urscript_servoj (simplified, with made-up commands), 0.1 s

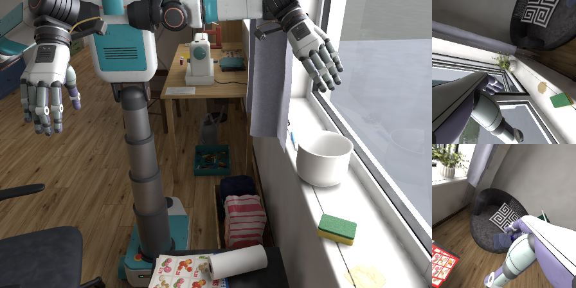R joints 83 11 -63 79 44 -95 55, 624 29 415, 0 0 -100, 100 0 0, 93, tips 15 -10 122, 21 103 119, 4 105 123, -13 105 119, -28 101 98. L joints -8 93 19 103 58 -65 5, 482 574 426, 7 54 -84, -100 7 -4, 93, tips 15 8 122, 21 -102 119, 4 -104 123, -13 -104 119, -28 -100 98. Torso joints 591. Camera 1218 327 688, -86 0 -50, 1 100 -2
right: servoj([1.4500, 0.1946, -1.0917, 1.3870, 0.7752, -1.6521, 0.9672])
right: rq_move(0)
right: set_thumb([0.015, -0.010, 0.122])
right: set_index([0.021, 0.103, 0.119])
right: set_middle([0.004, 0.105, 0.123])
right: set_ring([-0.013, 0.105, 0.119])
right: set_little([-0.028, 0.101, 0.098])
left: servoj([-0.1454, 1.6175, 0.3371, 1.8044, 1.0208, -1.1351, 0.0879])
left: rq_move(0)
left: set_thumb([0.015, 0.008, 0.122])
left: set_index([0.021, -0.102, 0.119])
left: set_middle([0.004, -0.104, 0.123])
left: set_ring([-0.013, -0.104, 0.119])
left: set_little([-0.028, -0.100, 0.098])
set_torso([0.591])

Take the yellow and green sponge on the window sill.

right: servoj([1.4518, 0.1926, -1.0912, 1.3824, 0.7767, -1.6521, 0.9649])
left: servoj([-0.3241, 1.8155, 0.3484, 1.6459, 1.0492, -0.9245, 0.1059])
left: set_thumb([0.015, 0.009, 0.122])
left: set_index([0.021, -0.101, 0.120])
left: set_ring([-0.013, -0.105, 0.119])
